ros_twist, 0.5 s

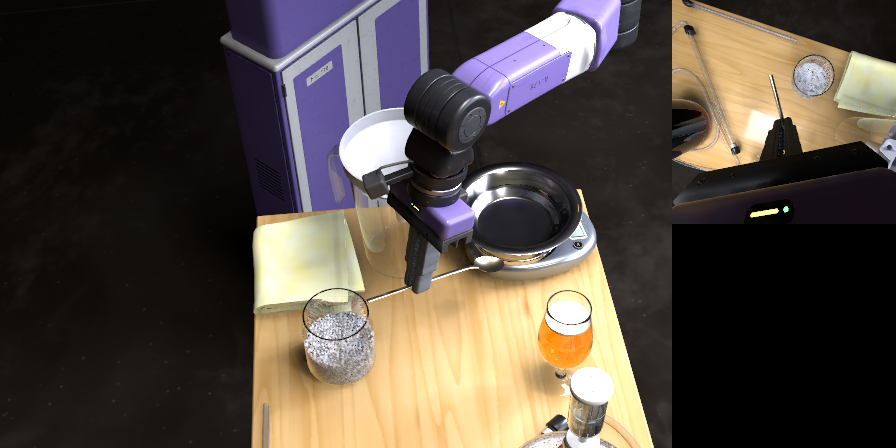R 550 -680 196, -4 -19 -98, -97 23 -1, 5. Camera 1119 -1320 1217, -51 46 -73, 73 68 -8

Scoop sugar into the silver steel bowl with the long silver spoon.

twist: {linear: {x: -0.002, y: -0.100, z: 0.064}, angular: {x: -0.34, y: -0.05, z: 0.61}}
gripper: {position: 0.000}
